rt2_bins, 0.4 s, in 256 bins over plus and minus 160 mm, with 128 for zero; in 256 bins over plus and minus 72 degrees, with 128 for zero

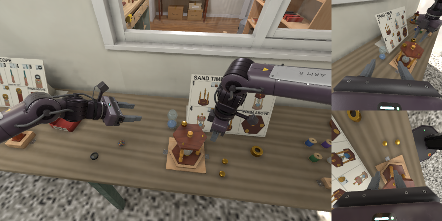R 502 -150 1005, 1 0 -100, -94 34 0, 38. L 525 173 1074, 48 -70 -53, -82 -57 0, 64. Base. Head 6 47. Camera 136 9 1519, 68 7 -73, 10 -99 0

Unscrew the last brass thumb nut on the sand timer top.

0 146 182 158 128 128 49 167 128 128 128 128 128 128 107 128 128 128 128 128
